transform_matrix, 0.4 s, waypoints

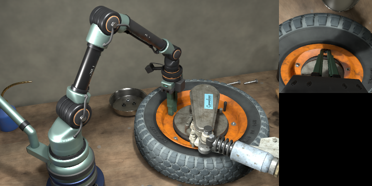R 401 -99 91, 0 0 -100, 100 3 0, 12. Camera -546 -686 971, 64 49 -58, 58 -82 -6
matrix: -0.028 1.000 0.004 0.401 1.000 0.028 -0.001 -0.099 -0.001 0.004 -1.000 0.091; gripper: 0.012

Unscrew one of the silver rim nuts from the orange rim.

matrix: -0.409 0.912 0.005 0.400 0.912 0.409 0.002 -0.098 0.000 0.005 -1.000 0.091; gripper: 0.022
